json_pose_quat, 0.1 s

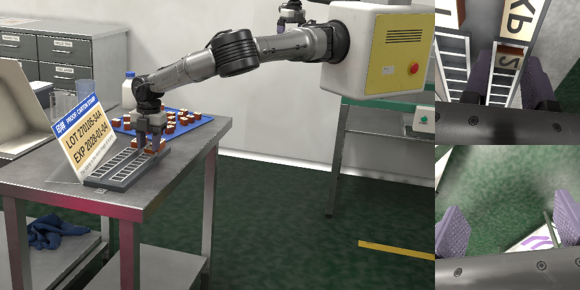R 561 -108 301, 0 0 -100, 0 -100 0, 94. L 193 689 57, 0 0 -100, -74 -67 0, 35. Base. Camera -1077 1242 572, 80 -50 -35, -51 -86 5
{"right": {"position": [0.561, -0.108, 0.301], "rotation": [0.000, 1.000, 0.000, 0.000], "gripper": 0.094}, "left": {"position": [0.193, 0.689, 0.057], "rotation": [0.002, 0.914, -0.405, 0.001], "gripper": 0.035}, "base": [0.000, 0.000, 0.000]}

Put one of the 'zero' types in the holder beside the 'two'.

{"left": {"position": [0.220, 0.675, 0.078], "rotation": [0.002, 0.902, -0.432, 0.001]}}
